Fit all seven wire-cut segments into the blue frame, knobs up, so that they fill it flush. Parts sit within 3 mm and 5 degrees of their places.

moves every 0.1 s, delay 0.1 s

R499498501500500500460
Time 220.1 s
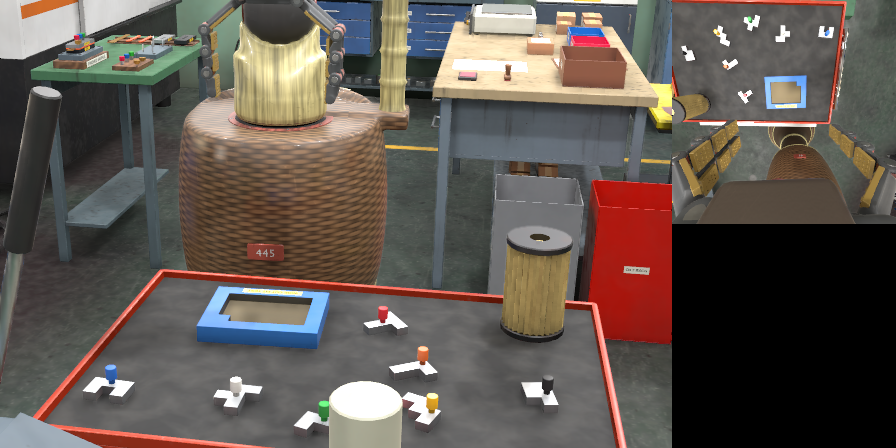C521 R480567534500600501401500512132e477446626

R502500499500500500460
R507504496500500500460
R516510490
R526516483
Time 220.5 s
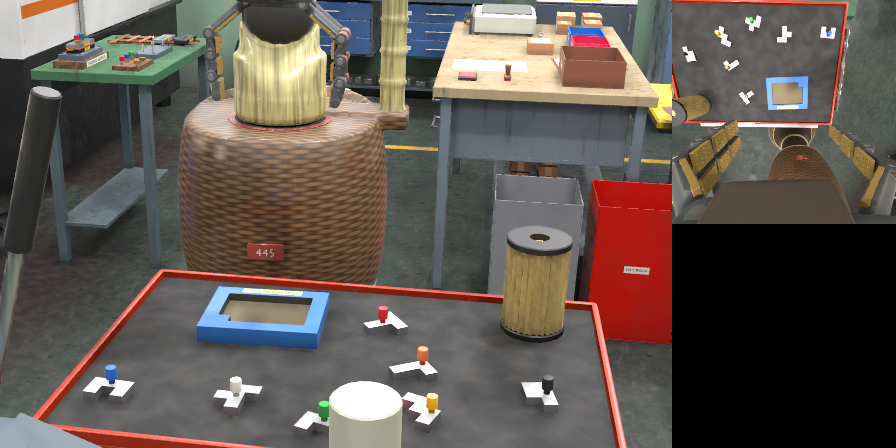C521 R482568533500600501401500512131e478447624

R534522477499501499460
R539525473499501499460
R542526472499501499460
R543526471499501499460
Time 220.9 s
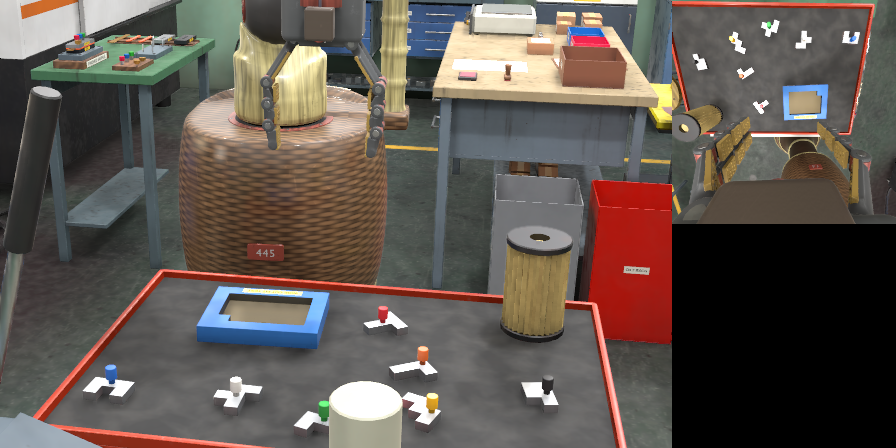C521 R498578522499600501401499513099e483452611

R542526471499501499460
R542526471499501499460
R543527471499501499460
R543527471498500499465
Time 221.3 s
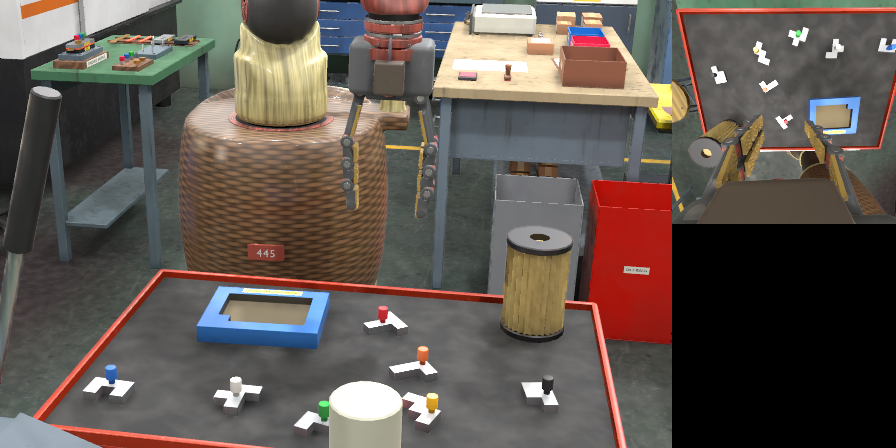C521 R517590509499600502401499514063e492461594

R542527471498500499500
R542526471499501499500
R543526471
R543526471
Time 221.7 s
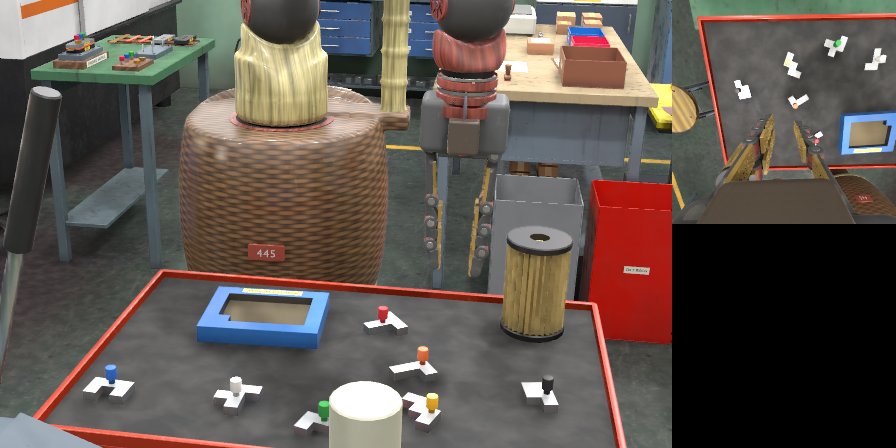C521 R536603496499600501401499515032e503474580

R541527472498501499500
R538526474
R532524478
R524521483
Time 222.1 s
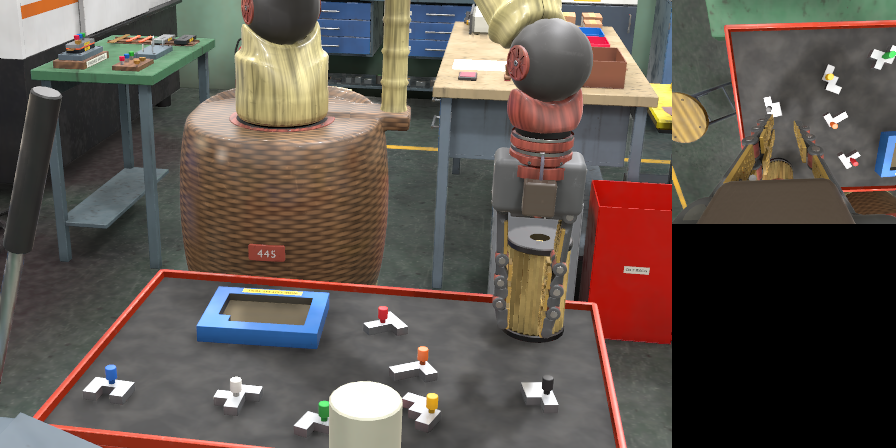C521 R553615484499600501401499516032e514491568

R515517489499501499500
R507511495
R501506499
hold
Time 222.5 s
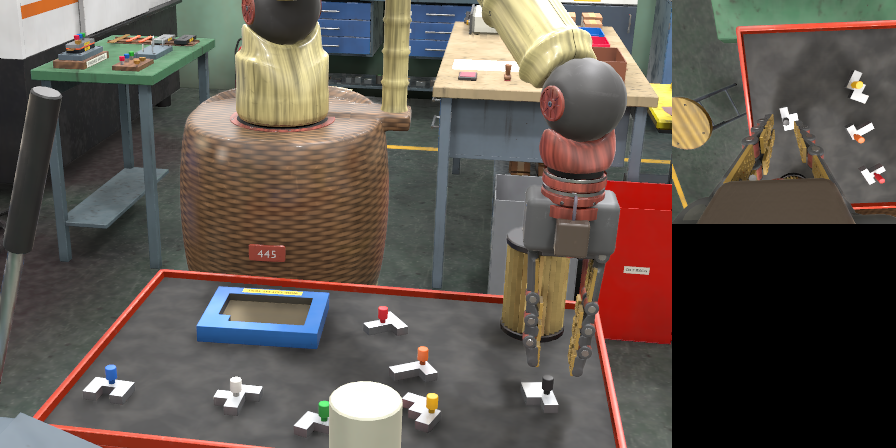C521 R559623479499600501401499517032e519502563

R499499501499500499500
R499498501
hold
R498500501
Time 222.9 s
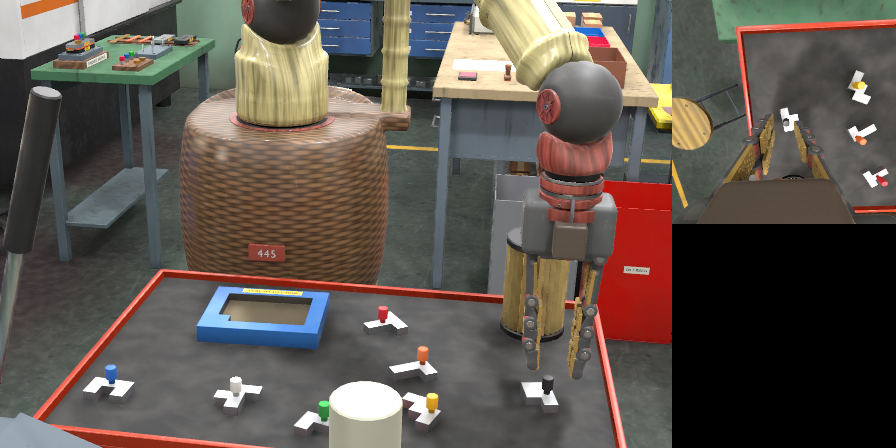C521 R559624479500600500401500517032e519502563

R497504502500500500493
R496510503
R497514503
R498514502
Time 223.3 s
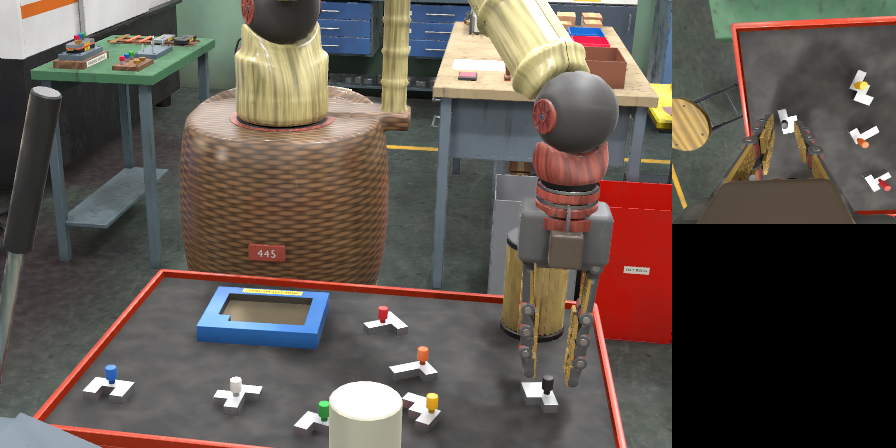C521 R558627480500600500401500517030e519503562

R499510501
R499504502
hold
hold
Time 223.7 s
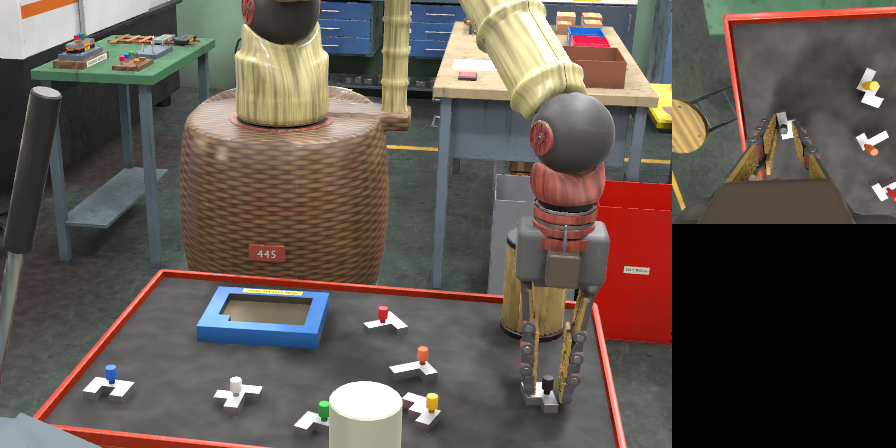C521 R558632480500600500401500517025e519505561

R499498501500500500475
hold
hold
hold
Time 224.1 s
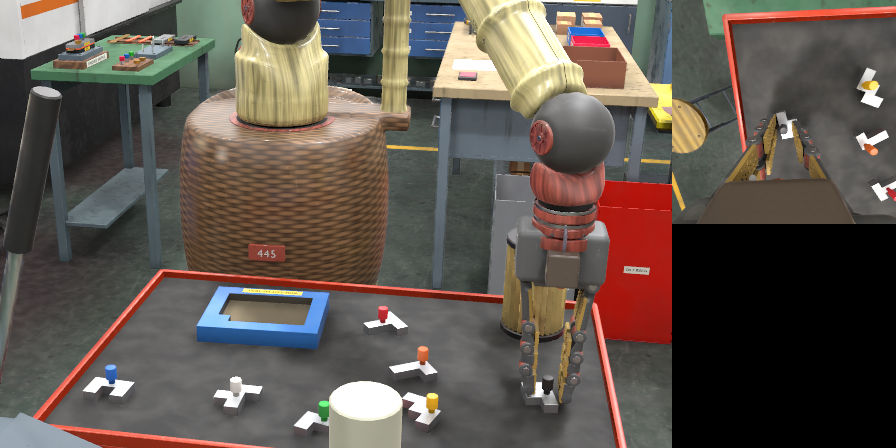C521 R558632480500600500401500517025e520506561

hold
hold
hold
hold
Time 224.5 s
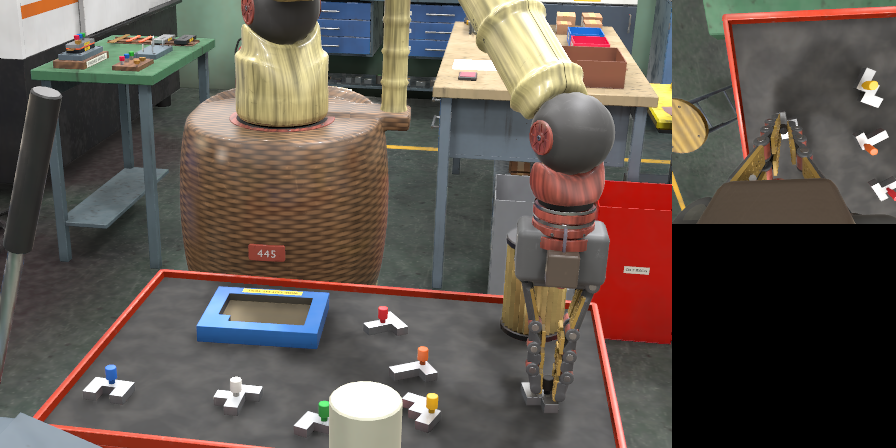C521 R558632480500600500401500517010e520506561

hold
hold
hold
hold
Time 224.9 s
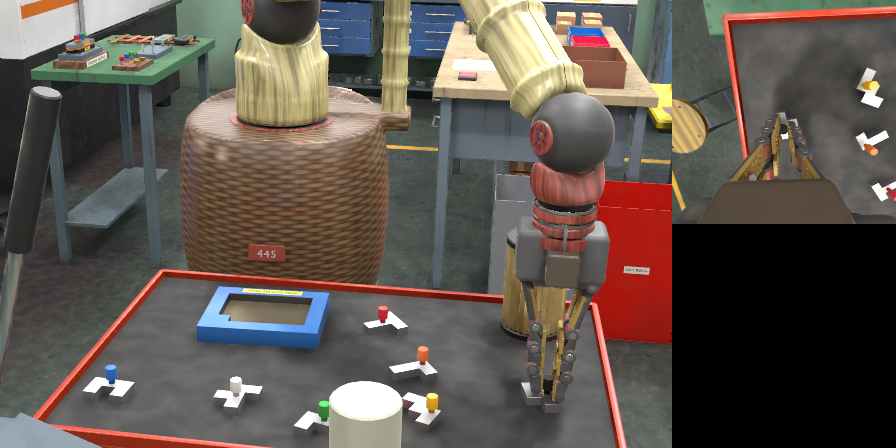C521 R558632480500600500401500517010e520506561

hold
hold
R499496502
R498495503
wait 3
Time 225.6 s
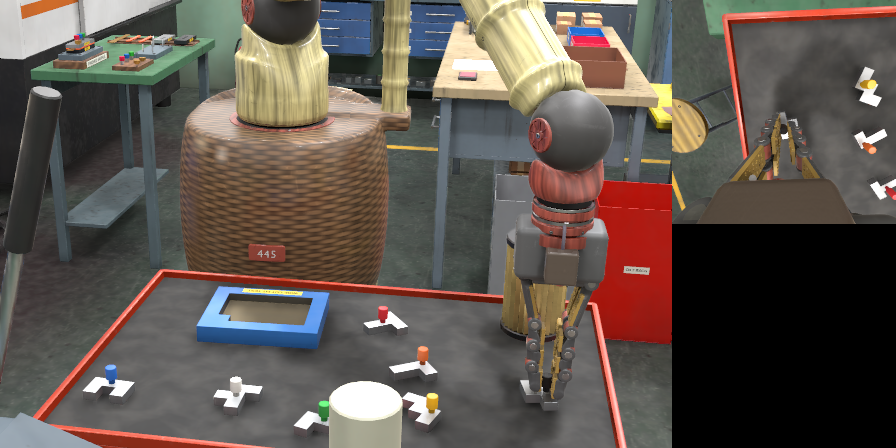C521 R558631480500600500401500517010e519505561

R500491501
R499483502
R493473505499497500500
R485468510500494500500
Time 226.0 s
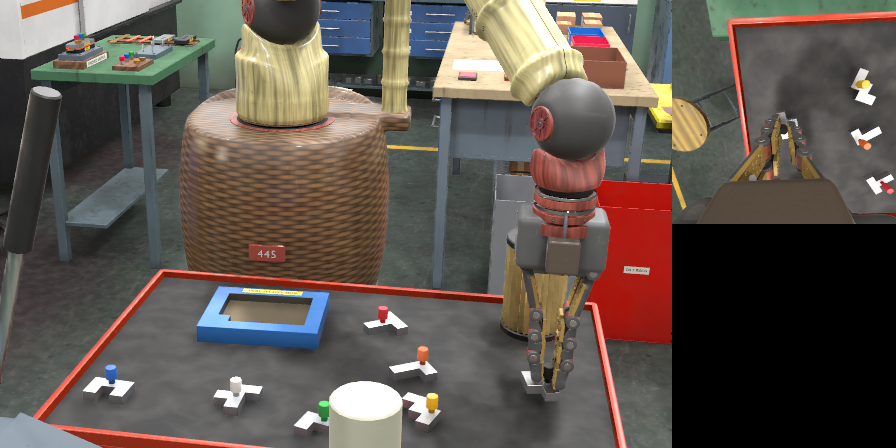C521 R558628480500600500401500517010e519503562

R473469518500488500500
R461477525501483500500
R453486530501479500500
R450493532501478501500
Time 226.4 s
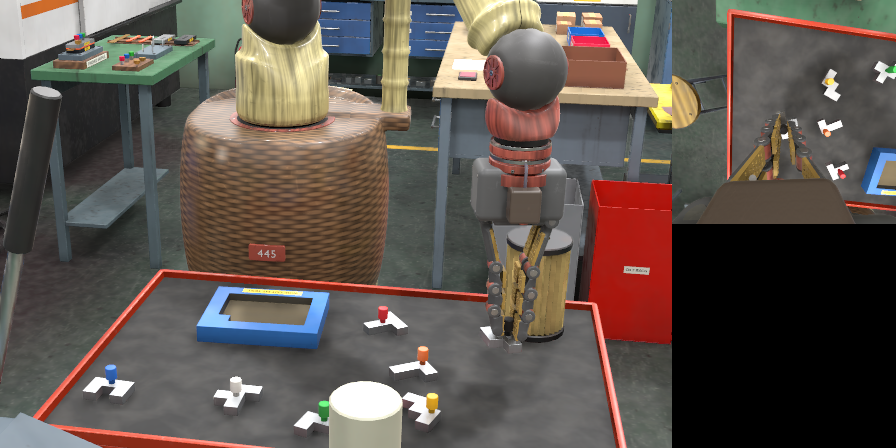C521 R545616489501600499400501496010e512489569

R449497532500477501500
R450498532500477501500
R450498533501477501500
R450499533501477501500
